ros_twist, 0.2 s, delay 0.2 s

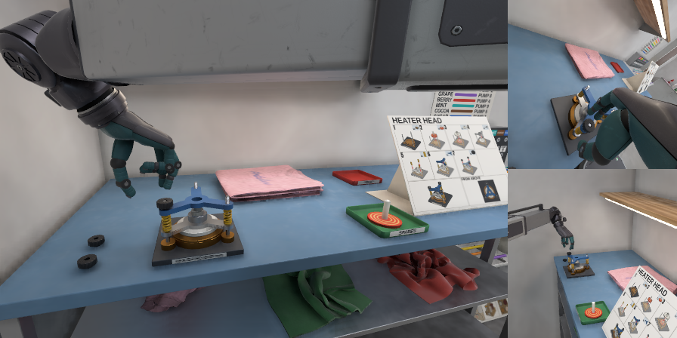R 499 531 145, 0 2 -100, 62 -78 -1, 47, tips 15 16 122, 24 78 123, 6 79 122, -9 32 78, -18 32 70. Base. Camera 68 422 291, 95 -18 -26, -18 -98 2

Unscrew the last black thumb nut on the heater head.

twist: {linear: {x: 0.009, y: -0.037, z: -0.028}, angular: {x: 0.00, y: -0.03, z: -0.75}}
gripper: {position: 0.048}
thumb: {thumb_x: 0.000, thumb_y: 0.000, thumb_z: 0.000}
index: {index_x: 0.000, index_y: 0.000, index_z: 0.000}
middle: {middle_x: 0.000, middle_y: 0.000, middle_z: 0.000}
ring: {ring_x: 0.000, ring_y: 0.000, ring_z: 0.000}
little: {little_x: 0.000, little_y: 0.000, little_z: 0.000}
cmd_vel: {linear: {x: 0.000, y: 0.000}, angular: {z: 0.00}}
